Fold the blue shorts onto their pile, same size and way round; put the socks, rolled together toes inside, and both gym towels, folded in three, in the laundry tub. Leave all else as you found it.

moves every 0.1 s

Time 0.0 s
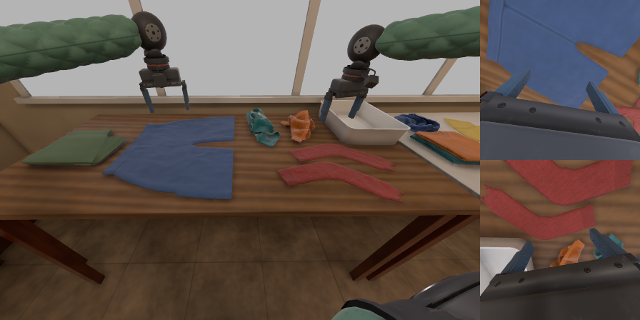C539 R586562387500600500403500477110e667492290 L436556390500600500597500523110e344517304 E487538

R499498499 L499499499
E490499
E465498
R500498498 E432495
E401493
L500498498 E382492
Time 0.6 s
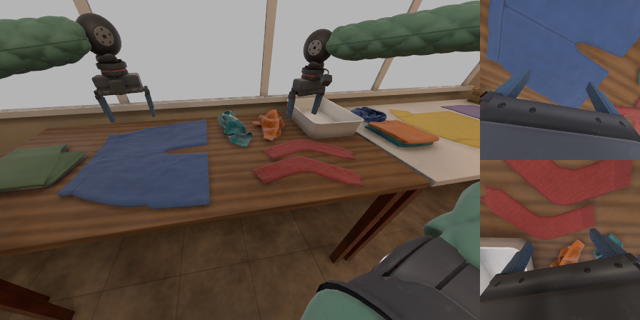C538 R549562403500600500410500456110e649493326 L401556371500600500590500544110e331518268 E474537

E381492
E397493
E430495
hold
hold
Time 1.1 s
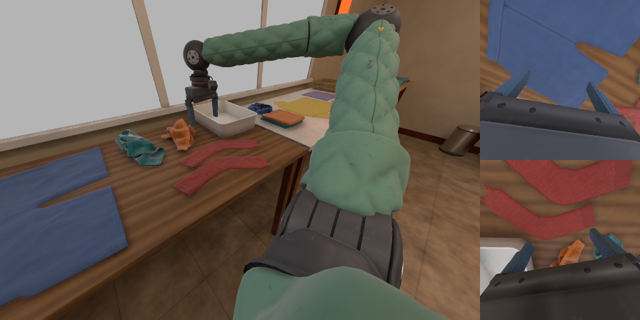C536 R461563405500600500442500419110e585494385 L345557308500600500558500581110e332518184 E446535

hold
hold
hold
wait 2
E510500
E532500
